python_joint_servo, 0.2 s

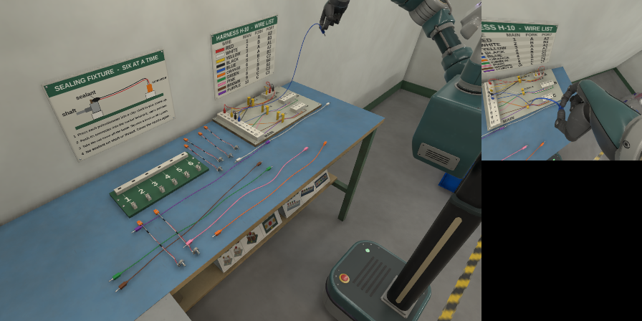R joints 125 27 -92 79 90 -103 102, 583 -76 1243, 4 29 -96, 66 -73 -19, 0, tips 18 37 106, 20 56 108, 6 45 62, -11 44 55, -22 42 50. Torso joints 656. Base. Camera -63 958 1608, 56 -52 -65, -69 -73 -1
arm.servo_j([2.176, 0.463, -1.604, 1.378, 1.564, -1.800, 1.778])
arm.gripper.move(0.000)
arm.move_thumb(0.018, 0.037, 0.106)
arm.move_index(0.020, 0.056, 0.108)
arm.move_middle(0.006, 0.045, 0.062)
arm.move_ring(-0.011, 0.044, 0.055)
arm.move_little(-0.022, 0.042, 0.050)
torso.move(0.656)
base.move(0.000, 0.000, 0.000)

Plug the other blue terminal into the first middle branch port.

arm.servo_j([2.175, 0.458, -1.605, 1.374, 1.564, -1.800, 1.777])
arm.gripper.move(0.001)
arm.move_thumb(0.019, 0.046, 0.101)
arm.move_index(0.021, 0.047, 0.103)
base.move(0.032, 0.023, 0.002)
